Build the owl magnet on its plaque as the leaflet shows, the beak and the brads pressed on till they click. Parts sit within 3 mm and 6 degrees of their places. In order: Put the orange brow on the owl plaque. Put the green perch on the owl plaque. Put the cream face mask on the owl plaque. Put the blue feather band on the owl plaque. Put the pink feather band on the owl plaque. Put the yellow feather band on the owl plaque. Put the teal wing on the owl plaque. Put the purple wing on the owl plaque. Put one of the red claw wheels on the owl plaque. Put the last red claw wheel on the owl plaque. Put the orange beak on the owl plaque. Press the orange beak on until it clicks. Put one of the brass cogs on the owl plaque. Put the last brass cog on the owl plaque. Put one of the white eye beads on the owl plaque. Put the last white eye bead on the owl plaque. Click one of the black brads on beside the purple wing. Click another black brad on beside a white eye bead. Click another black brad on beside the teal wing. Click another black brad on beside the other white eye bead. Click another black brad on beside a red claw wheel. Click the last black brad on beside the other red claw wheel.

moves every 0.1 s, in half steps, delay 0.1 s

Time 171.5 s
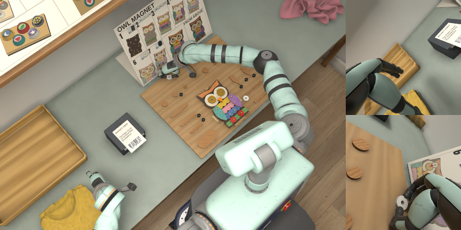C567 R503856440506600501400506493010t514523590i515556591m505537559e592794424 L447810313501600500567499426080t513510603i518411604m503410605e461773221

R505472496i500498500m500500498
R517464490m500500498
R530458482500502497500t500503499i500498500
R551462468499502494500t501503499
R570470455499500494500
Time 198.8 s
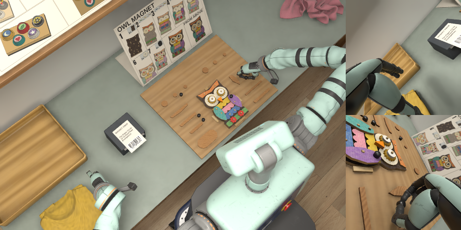C567 R583848436501600500402501520003t515527590i515549592m505537555e655759404 L447810313501600499567499426080t513510603i518411604m503410605e461772222

R421478452
R419488451499502502500
R424494454
R437496461e469542532
R451498469
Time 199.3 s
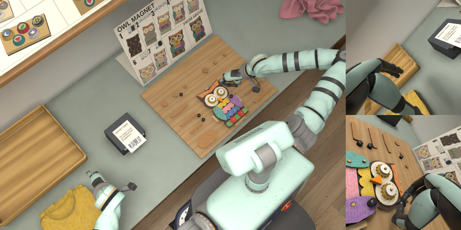C567 R563844425501600500402501520003t515527590i515549592m505537554e652767410 L447810313501600499567499426080t513510603i518411604m503410605e461772222

R470504480
R488508489
R496504495
hold
R503498500
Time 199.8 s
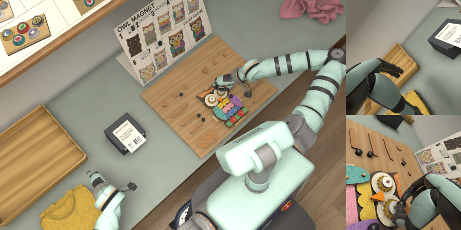C567 R557846421500600500402501520003t515527590i515549592m505537554e647773414 L447810313501600500567499426080t513510603i518411604m503410605e461772222

hold
hold
R501502498500502503500
R501504498501500506500
R504504498501500506500
